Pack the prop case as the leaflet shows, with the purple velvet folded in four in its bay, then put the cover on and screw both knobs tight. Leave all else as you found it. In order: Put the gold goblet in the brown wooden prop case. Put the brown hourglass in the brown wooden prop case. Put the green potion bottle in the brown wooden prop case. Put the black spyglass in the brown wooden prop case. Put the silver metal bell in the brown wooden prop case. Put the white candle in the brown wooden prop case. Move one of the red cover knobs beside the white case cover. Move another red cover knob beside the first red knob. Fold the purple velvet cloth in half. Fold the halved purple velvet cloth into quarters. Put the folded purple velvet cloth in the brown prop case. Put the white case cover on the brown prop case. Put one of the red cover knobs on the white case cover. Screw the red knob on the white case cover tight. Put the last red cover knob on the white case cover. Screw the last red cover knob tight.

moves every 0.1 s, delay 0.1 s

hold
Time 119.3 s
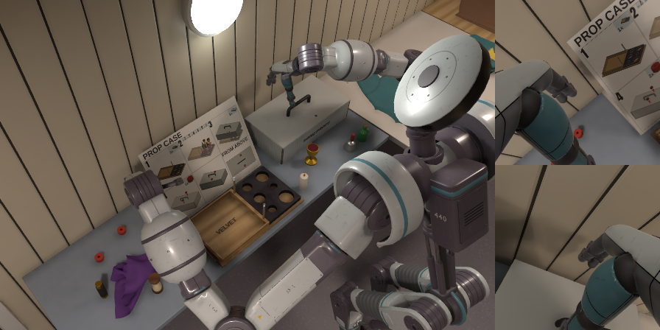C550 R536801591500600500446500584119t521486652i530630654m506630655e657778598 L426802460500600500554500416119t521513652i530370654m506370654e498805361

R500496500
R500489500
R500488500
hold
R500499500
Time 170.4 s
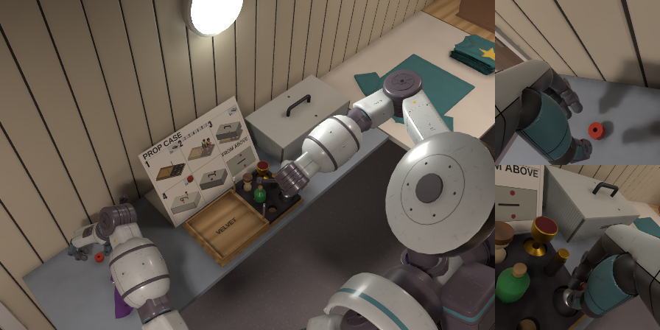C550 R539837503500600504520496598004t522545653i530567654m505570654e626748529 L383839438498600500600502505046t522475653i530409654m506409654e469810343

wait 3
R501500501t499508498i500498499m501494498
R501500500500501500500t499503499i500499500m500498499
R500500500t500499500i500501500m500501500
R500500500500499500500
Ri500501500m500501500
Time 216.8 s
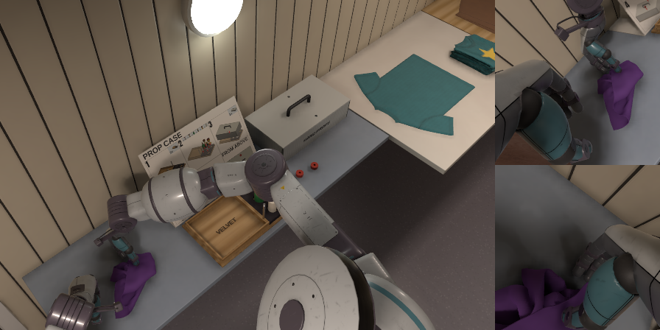C550 R408848440529591470437542565054t521521654i530595655m506595654e519753451 L402810379500600498537498407046t521475653i530409655m506409655e389768243

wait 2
Rt500504500i500497500m500497500
Rt500506500i500495500m500495500
hold
Rt500505500i500495500m500495500
Rt500505500i500495500m500495500
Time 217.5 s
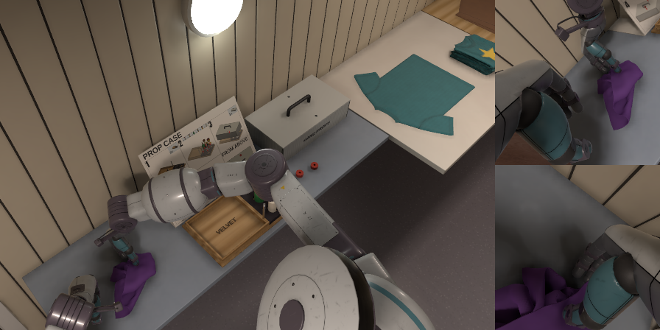C550 R408848440529591470437542566045t521525654i530591654m506591654e519753451 L402810379500600498537498407046t521475653i530409655m506408655e389768243

Rt500505500m500495500
Rt500505500i500495500m500495500
Rt500505499i500495500m500495500
Rt500505499m500495500
Rt500505500i500495500m500495500
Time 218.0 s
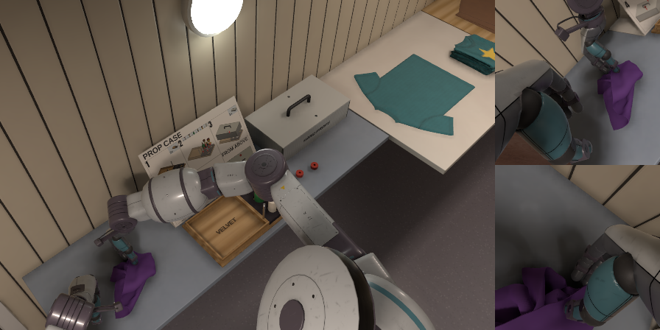C550 R408848440529591470437542566031t521532654i530584655m506584654e519753451 L402810379500600498537498407046t521475653i530409655m506408655e389768243

Ri500495500m500495500
Rt500503500i500495500m500495500
Rt500504500i500495500m500495500
Rt500505500i500495500m500495500
Ri500495500m500495500
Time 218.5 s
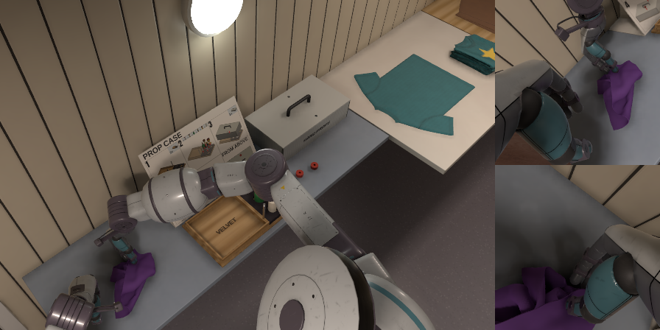C550 R408848440529591470437542566018t522538653i530577655m506576654e519753451 L402810379500600498537498407046t521475653i530409655m506408655e389768243

Rt500505500i500495500m500495500
Rt500505500i500495500m500495500
Rt500505500i500495500m500495500
Rt500505500i500495500m500495500
Rt500505500i500494500m500495500
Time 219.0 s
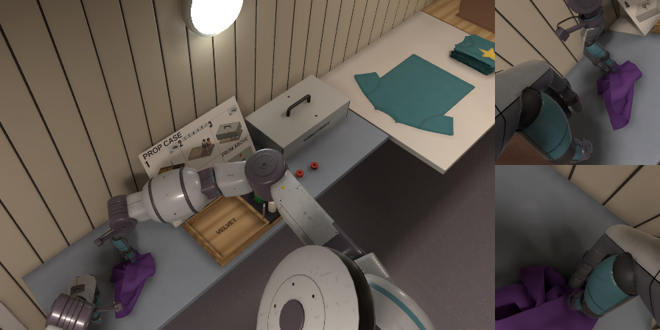C550 R408848440529591470437542566004t522545654i530569655m506569655e519753451 L402810379500600498537498407046t521475653i530409655m506408655e389768243

Rt500506500i500494500m500494500
Rt500506500i500493499m500495500
Rt500509499
Rt501513496i500490497m500496498
Rt502523492i499484494m500493496
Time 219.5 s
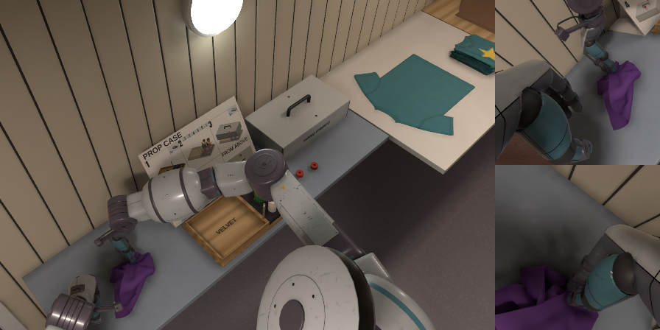C550 R408848440529591470437542566000t521547655i530566656m506562655e519753451 L402810379500600498537498407046t521475653i530409655m506408655e389768243

Rt503530488i498479491m501490495
hold
Rm501493496
hold
hold
